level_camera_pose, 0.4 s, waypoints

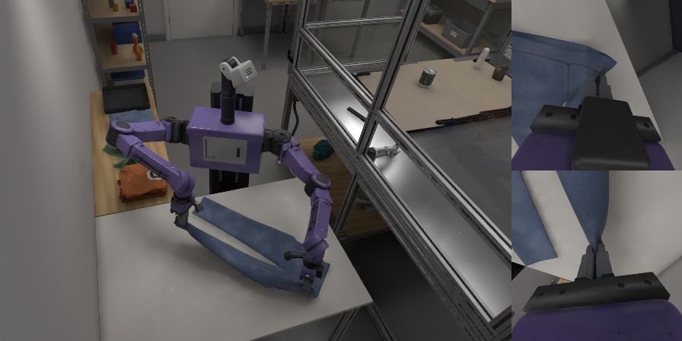R -203 1198 905, -4 99 -9, -47 -10 -88, 7. L 285 1243 666, 3 98 -19, -43 -16 -89, 8. Base. Camera 1329, 5 70 71, 100 -7 0
R449800476496599491453490412007 L571811416503598481457484411008 B500500500

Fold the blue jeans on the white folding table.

R452796483489597477458474413007 L575808425503599484457486411005
